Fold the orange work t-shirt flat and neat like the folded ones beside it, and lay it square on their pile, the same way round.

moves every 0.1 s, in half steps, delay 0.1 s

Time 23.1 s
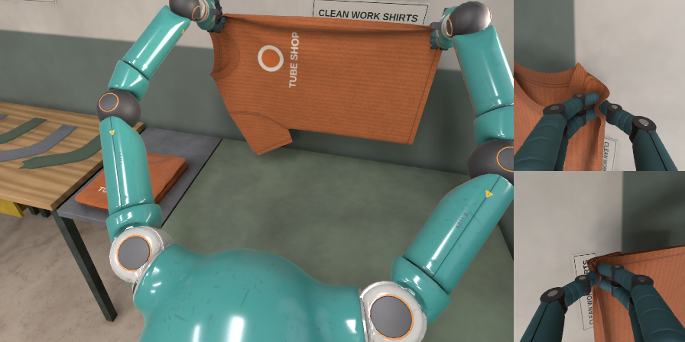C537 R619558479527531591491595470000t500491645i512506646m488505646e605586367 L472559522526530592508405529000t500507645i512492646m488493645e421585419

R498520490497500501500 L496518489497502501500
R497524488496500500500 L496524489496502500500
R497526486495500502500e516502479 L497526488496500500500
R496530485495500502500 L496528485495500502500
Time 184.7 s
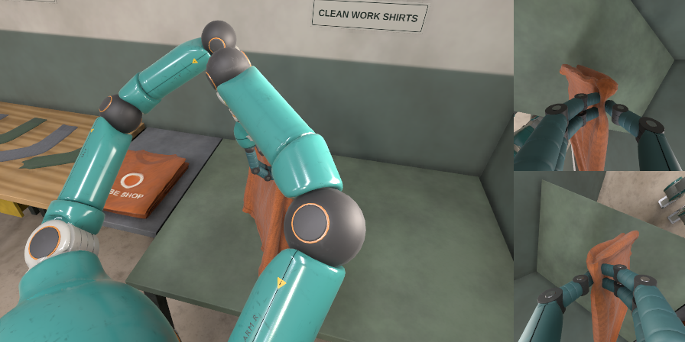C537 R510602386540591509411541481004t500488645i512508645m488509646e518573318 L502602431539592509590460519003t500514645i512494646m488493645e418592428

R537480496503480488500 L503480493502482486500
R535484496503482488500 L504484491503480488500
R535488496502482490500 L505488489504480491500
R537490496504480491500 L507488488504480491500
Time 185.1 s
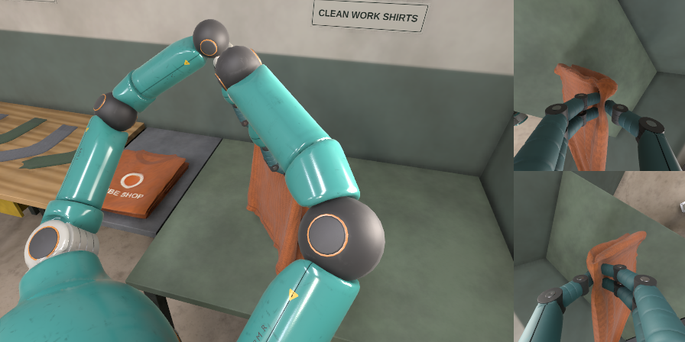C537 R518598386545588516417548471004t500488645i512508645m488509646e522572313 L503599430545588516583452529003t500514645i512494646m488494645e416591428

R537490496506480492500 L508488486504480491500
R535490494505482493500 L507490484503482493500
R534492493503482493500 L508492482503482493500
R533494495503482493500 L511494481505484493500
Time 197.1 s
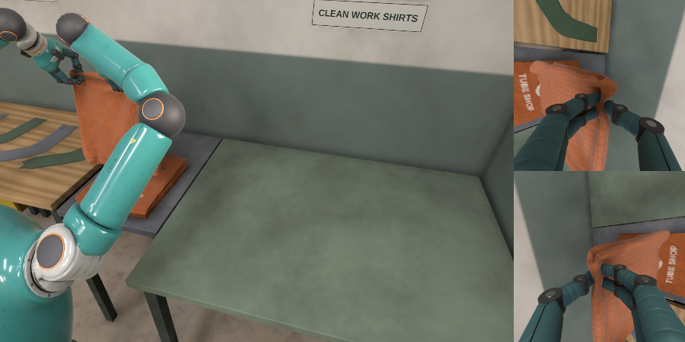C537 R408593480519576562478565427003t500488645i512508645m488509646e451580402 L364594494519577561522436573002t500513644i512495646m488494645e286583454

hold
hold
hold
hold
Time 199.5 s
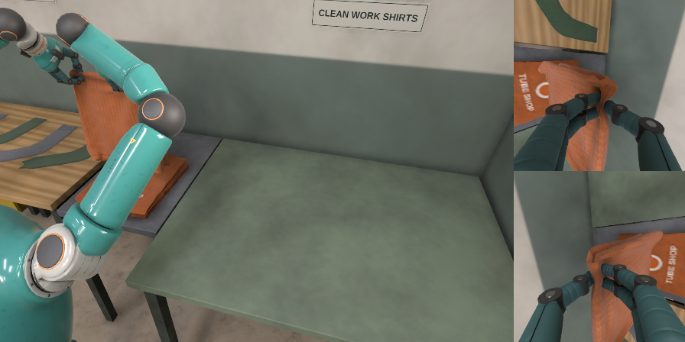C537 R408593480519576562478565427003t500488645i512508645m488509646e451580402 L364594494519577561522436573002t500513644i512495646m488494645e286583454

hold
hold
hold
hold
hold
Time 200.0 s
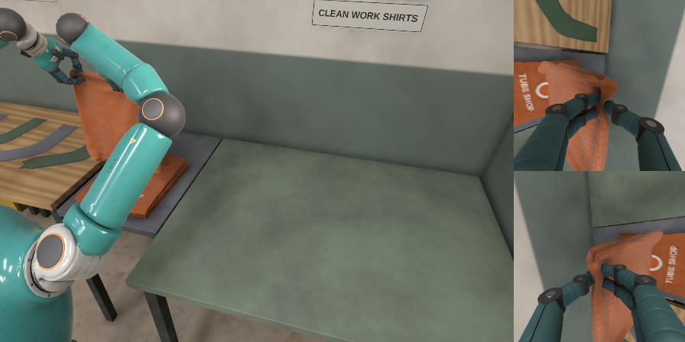C537 R408593480519576562478565427003t500488645i512508645m488509646e451580402 L364594494519577561522436573002t500513644i512495646m488494645e286583454

hold
R501498507 L501498507
R504496515503500499500 L504496517503500499500
R506494522 L506494522504500500500
R506494527504500500500 L506492527504500500500
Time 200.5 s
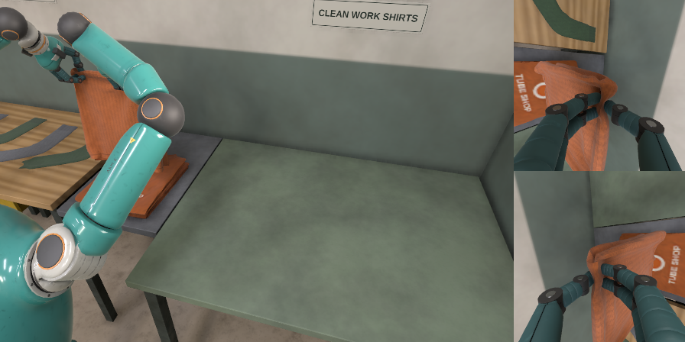C537 R409593483519576563478565427003t500488645i512508645m488509646e450580402 L364594496519576562522435573002t500513644i512495646m488494645e287583454

R508492532505500498500 L506492531505500498500
R509492534505500498500 L508494536505500498500
R509492539505500498500 L508492541505500498500
R510494542508500497500 L510492542507500499500
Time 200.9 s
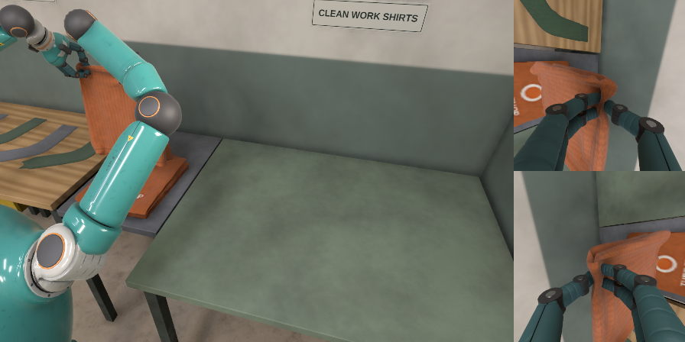C537 R410591490520574565479568430003t500488645i512508645m488509646e448580405 L366592504520574565522432570002t500513644i512495645m488494645e289584455

R512494542508500497500 L509492543508500497500
R512494542507500499500 L509494543508500497500
R512496542507500499500 L509496543507498499500
R510498542507500499500 L509498543507498499500
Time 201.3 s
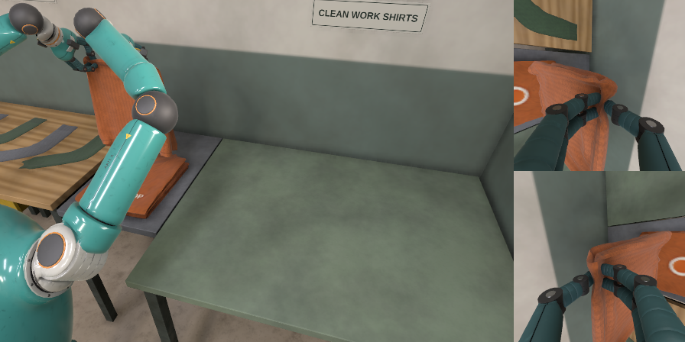C537 R413590500521570568480571433003t500488645i512508645m488509646e445582408 L368591513521570568521428567002t500514644i512495645m488494645e292585456

R512500542508500497500 L511498544508500497500
R511500544508500497500 L509500543508500497500
R511500544507500499500 L510502542507500499500
R512502542505500498500 L510502542507500499500
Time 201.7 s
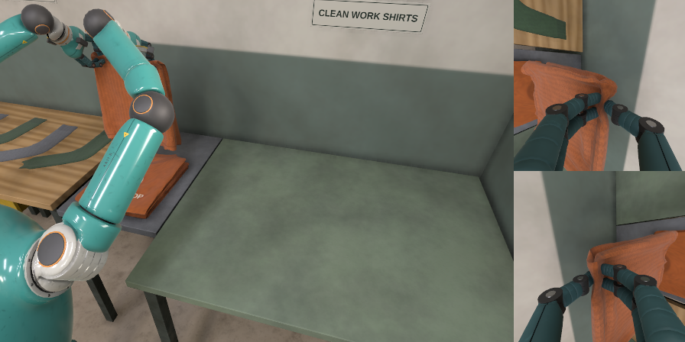C537 R415590508522566572481575436003t500488645i512508645m488509646e442584412 L371590522522566572519425564002t500514644i512495645m488494645e296587458

R512504542508500497500 L512502542508500497500
R512504542508500497500 L511504544508500497500
R512506542508500497500 L509506543507500499500
R512508542508500497500 L510508542507500499500
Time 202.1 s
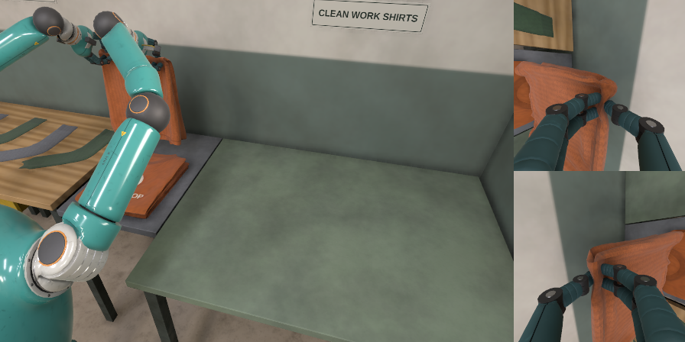C537 R418590518523563574482578440003t500488645i512508645m488509646e439586416 L373591532523562575518422560002t500514644i512495645m488494645e300589459

R511508540507500499500 L511508540508500497500
R511508535507500499500 L510508537506500496500
R509508530505500498500 L508508532505500498500
R508506527505500498500 L506508527504500500500
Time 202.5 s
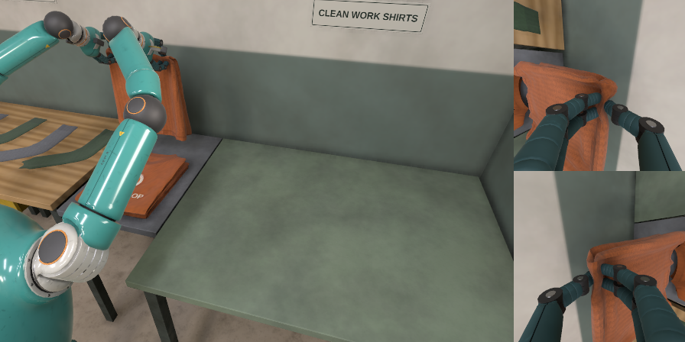C537 R420592527524559577483581444003t500488645i512508645m488508646e435589420 L376593541524559577517419556002t500514644i512495645m488494645e305592460

R506506522 L506506522504500500500
R505506518503500497500 L504504517
R504502511 L502502510503500499500
hold
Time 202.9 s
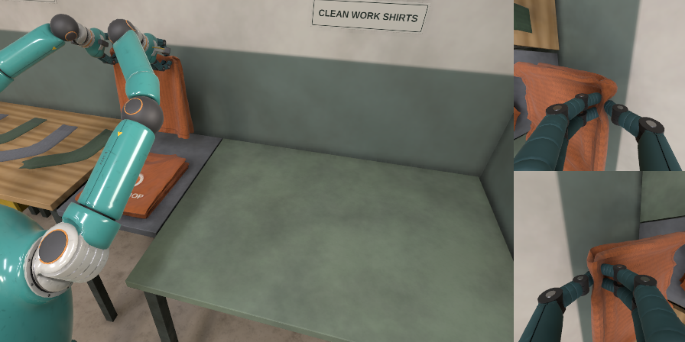C537 R422594533525556579484583446003t500488645i512508645m488508646e433591423 L377594546524556579517417554002t500514644i512495645m488494645e308594461

hold
hold
R501500498
R501502498 L500502500
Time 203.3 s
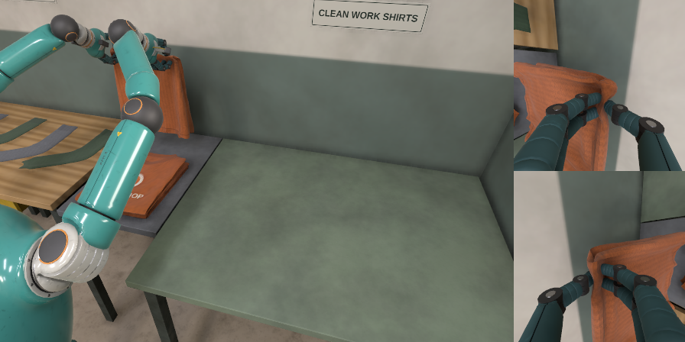C537 R422594533525556579484583446003t500488645i512508645m488508646e432591423 L377594546524556579517417553002t500514644i512495645m488494645e308594461

R500508500 L500506500
R500514500 L500514500
R500518500 L500520500
R500520500 L500522500
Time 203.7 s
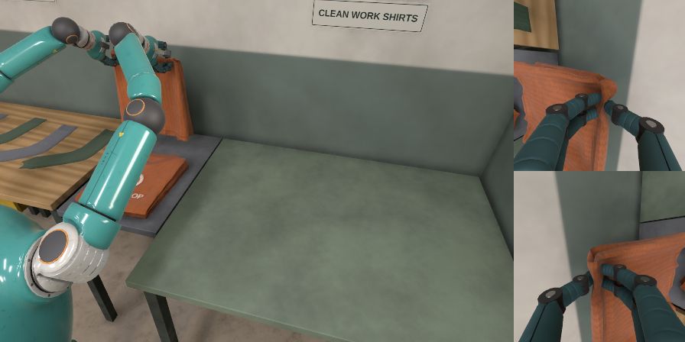C537 R422596533525556579484583446003t500488645i512508645m488508646e434592423 L377597546524556579517417553002t500514644i512495645m488494645e307595461

R501524498502500501500 L498522499501498498500
R501528498 L499526497
R499530497e518504495 L499530497
R499532497e516504494 L498532499
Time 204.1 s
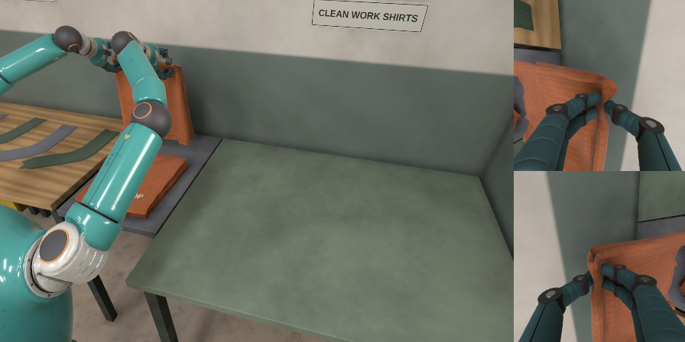C537 R422602533524556580484583447003t500488645i512508645m488508646e437594422 L377602546524556580516417553002t500514644i512495645m488494645e304597463

R500532496499498502500 L498534499e485508504
R500536496 L499536497
R498532490 L498530490498500499500
R496532485498500499500 L496532485
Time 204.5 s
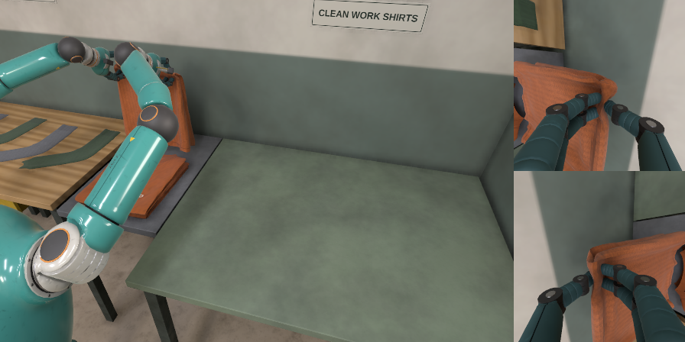C537 R422608532523556580483583447003t500488645i512508645m488508646e441596421 L377609546524556580516417553002t500514644i512495645m488494645e301599464

R494530478496500500500 L494530478497500501500
R493528471 L492530473
R492528468497500501500 L491528470497500501500
R491528470497500501500 L492528468496500500500
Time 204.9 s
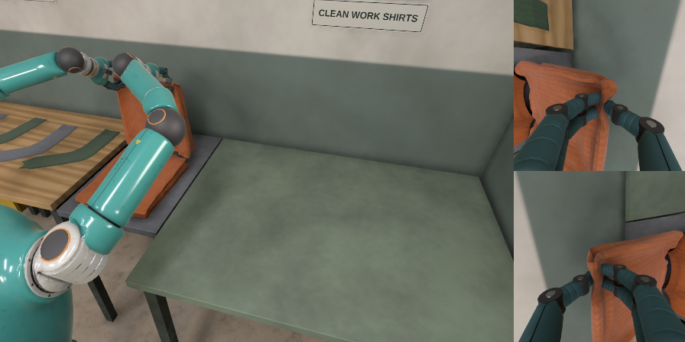C537 R420616526523558578483582445003t500488645i512508645m488508646e446597419 L376617540524557579516418555002t500514644i512495645m488494645e296601465

R492528473497500501500 L491526470496500500500
R492528473496500500500 L492526473496500500500
R493526471495500502500 L492526473495500502500
R493526471495500502500 L492528473
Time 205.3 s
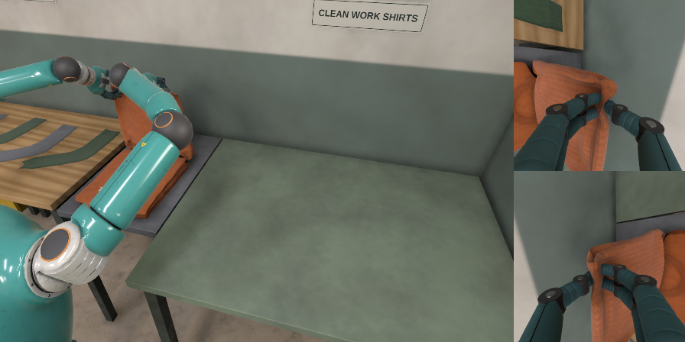C537 R418622520523560577482580443003t500488645i512508645m488508646e450598417 L374623533523560577517420557002t500514644i512495645m488494645e291602466

R492526473 L492526473496500500500
R492526473496500500500 L492526473495500502500
R493526471495500502500e511496490 L492526473
R493524471495500502500 L493526471496500500500
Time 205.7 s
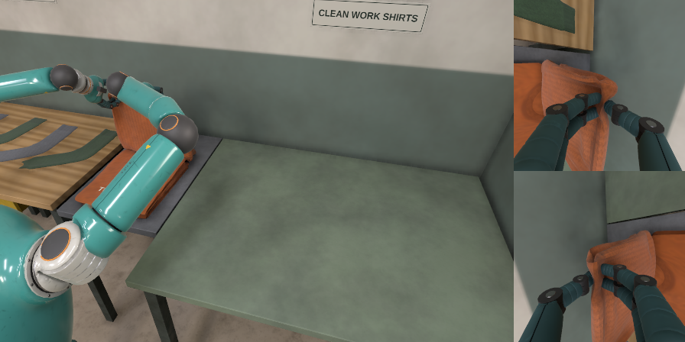C537 R417628514522562575482578441003t500488645i512508645m488508646e453599415 L372628528523562575518422560002t500514644i512495645m488494645e287603466

R491524470 L491526470496500500500
R491526470496500500500 L491526470495500502500
R493526471495500502500 L493524471495500502500
R493524471495500502500 L493522471496500500500
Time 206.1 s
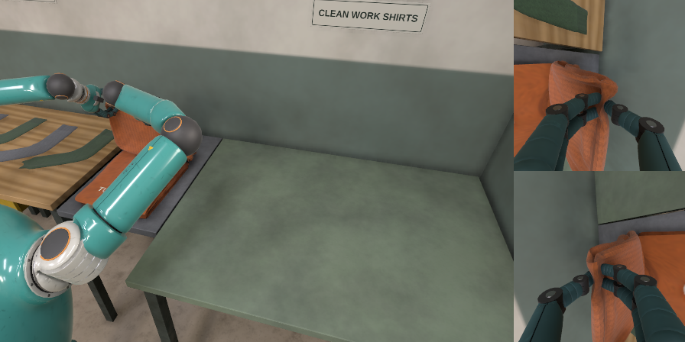C537 R415633508522565573481576438003t500488645i512508645m488509646e456598413 L370634521522565573518424562002t500514644i512495645m488494645e284604466

R493522471 L493522471496500500500e488498497
R492520474496500500500 L492520474
R493518475 L493518477497500503500
R494516478497500501500 L494518478
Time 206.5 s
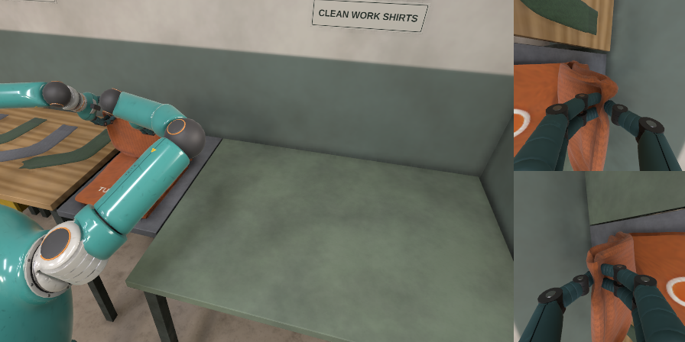C537 R413639501521568571480574436003t500488645i512508645m488509646e458599412 L368640514522567571519426564002t500514644i512495645m488494645e282605465

R495514481497500501500 L496514479497500501500
R495512482 L495512482496500500500
R496510485497498501500 L496510485
R497508488 L496508489
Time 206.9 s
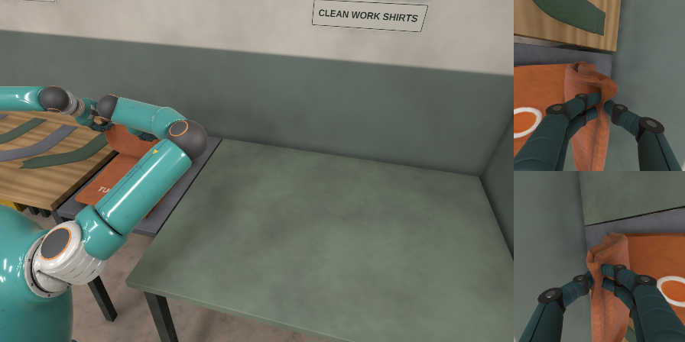C537 R412642497521568570479573435003t500488645i512508645m488509646e459600411 L368642510521569570520427566002t500513644i512495645m488494645e280605465

L498506495
L499502497
R500500500
hold
hold
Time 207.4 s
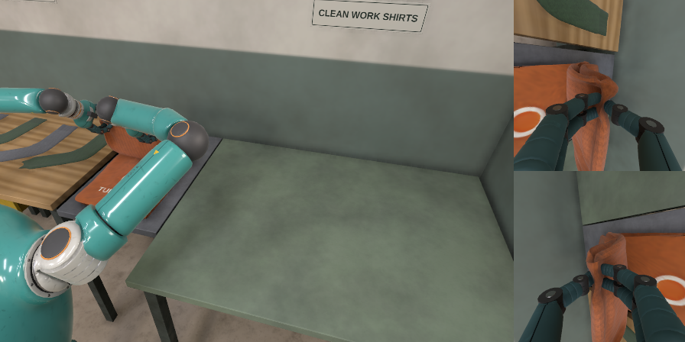C537 R412643495520569569480572434003t500488645i512508645m488509646e460600410 L367643509521569569520428566002t500513644i512495645m488494645e280606465

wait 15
R500502496 L500504496
R498506490498500499500 L498508490497500501500
R497510488497500501500 L497510488
R496512485497500501500 L495510487497500501500
